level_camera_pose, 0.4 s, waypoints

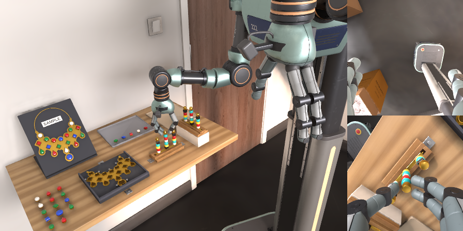R -81 628 988, 0 100 0, -99 0 15, 17, tips 0 -18 146, 12 17 147, -12 17 147. L 162 244 427, 0 100 0, -29 0 96, 126, tips 0 75 145, 12 -74 147, -12 -74 147. Base. Camera 739, -4 49 87, 100 8 0
R480657497500600500401500515017t500500500i500500500m500500500 L541561357500600500471500596126t500500500i500500500m500500500 B500500500

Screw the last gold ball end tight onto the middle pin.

R480657497500600500428500431018i500501500
